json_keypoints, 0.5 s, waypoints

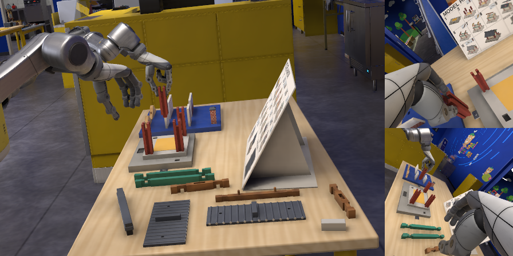R 556 -309 240, 16 23 -96, 55 79 28, 40, tips 14 23 134, 25 79 135, 6 79 136, -11 80 131. L 633 237 155, 1 0 -100, -100 1 -1, 5, tips 16 -35 133, 18 -63 135, 7 -49 67, -11 -46 60. Base. Camera 724 -1599 536, 0 96 -27, 99 -3 -11
{"right": {"points": [537.0, -335.7, 355.1, 539.4, -332.1, 231.5, 572.3, -285.0, 248.0], "thumb": [14.0, 22.7, 134.0], "index": [24.7, 78.9, 135.1], "middle": [6.5, 78.6, 135.5], "ring": [-11.3, 79.6, 131.4]}, "left": {"points": [630.9, 236.6, 275.3, 620.1, 236.9, 155.2, 645.1, 236.8, 155.5], "thumb": [16.0, -34.5, 133.5], "index": [18.3, -62.8, 135.2], "middle": [7.2, -48.8, 67.4], "ring": [-11.2, -46.3, 59.9]}, "base": [0.0, 0.0, 0.000]}

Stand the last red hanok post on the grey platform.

{"right": {"points": [536.9, -336.2, 354.8, 539.5, -332.5, 231.3, 572.3, -285.5, 247.7], "thumb": [14.1, 23.1, 134.6], "index": [24.8, 79.1, 135.1], "middle": [6.5, 79.1, 135.6], "ring": [-11.3, 79.8, 131.4]}, "left": {"points": [592.6, 158.3, 238.0, 583.4, 158.3, 118.0, 603.4, 158.5, 118.1], "thumb": [19.9, -63.1, 121.7], "index": [22.5, -34.9, 121.7], "middle": [7.1, -48.2, 68.2], "ring": [-11.1, -45.5, 60.5]}, "base": [-0.2, -0.1, 0.000]}
